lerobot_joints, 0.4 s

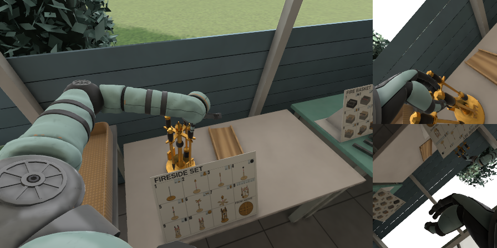R joints -15 65 4 109 -22 12 -12, 460 -438 437, 97 -26 -2, 26 96 -5, 16, tips 13 25 105, 20 54 105, 6 53 105. L joints 58 61 -68 106 75 -107 140, 492 294 337, 1 -1 -100, -70 -71 0, 23, tips 13 -21 105, 20 -57 105, 6 -56 106. Torso joints 410. Base. Head 32 44. Camera 65 43 830, 61 38 -69, 53 -85 -1
{"right_j1.pos": -15.4, "right_j2.pos": 65.2, "right_j3.pos": 3.6, "right_j4.pos": 109.0, "right_j5.pos": -22.5, "right_j6.pos": 12.4, "right_j7.pos": -12.3, "right_grip.pos": 20, "right_thumb_x.pos": 12.8, "right_thumb_y.pos": 25.2, "right_thumb_z.pos": 104.6, "right_index_x.pos": 19.8, "right_index_y.pos": 54.0, "right_index_z.pos": 105.4, "right_middle_x.pos": 5.7, "right_middle_y.pos": 53.4, "right_middle_z.pos": 105.2, "left_j1.pos": 58.3, "left_j2.pos": 61.4, "left_j3.pos": -68.2, "left_j4.pos": 106.1, "left_j5.pos": 75.5, "left_j6.pos": -107.3, "left_j7.pos": 139.9, "left_grip.pos": 29, "left_thumb_x.pos": 13.1, "left_thumb_y.pos": -21.3, "left_thumb_z.pos": 104.5, "left_index_x.pos": 20.1, "left_index_y.pos": -57.4, "left_index_z.pos": 105.3, "left_middle_x.pos": 5.8, "left_middle_y.pos": -56.5, "left_middle_z.pos": 105.7, "t1.pos": 409.7, "forward.pos": 0.0, "left.pos": 0.0, "turn_left.pos": 0.0, "pan.pos": 32.0, "tilt.pos": 43.5}

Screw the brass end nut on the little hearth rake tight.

{"right_j1.pos": -15.4, "right_j2.pos": 65.2, "right_j3.pos": 3.6, "right_j4.pos": 108.9, "right_j5.pos": -22.5, "right_j6.pos": 12.6, "right_j7.pos": -12.3, "right_grip.pos": 20, "right_thumb_x.pos": 12.5, "right_thumb_y.pos": 25.2, "right_thumb_z.pos": 104.8, "right_index_x.pos": 19.8, "right_index_y.pos": 54.0, "right_index_z.pos": 105.4, "right_middle_x.pos": 5.6, "right_middle_y.pos": 53.7, "right_middle_z.pos": 105.2, "left_j1.pos": 60.4, "left_j2.pos": 58.7, "left_j3.pos": -69.4, "left_j4.pos": 103.1, "left_j5.pos": 82.1, "left_j6.pos": -115.9, "left_j7.pos": 151.3, "left_grip.pos": 6, "left_thumb_x.pos": 13.2, "left_thumb_y.pos": -26.6, "left_thumb_z.pos": 103.9, "left_index_x.pos": 19.8, "left_index_y.pos": -53.4, "left_index_z.pos": 105.0, "left_middle_x.pos": 4.9, "left_middle_y.pos": -51.0, "left_middle_z.pos": 104.7, "t1.pos": 409.7, "forward.pos": 0.0, "left.pos": 0.0, "turn_left.pos": 0.0, "pan.pos": 31.9, "tilt.pos": 43.5}
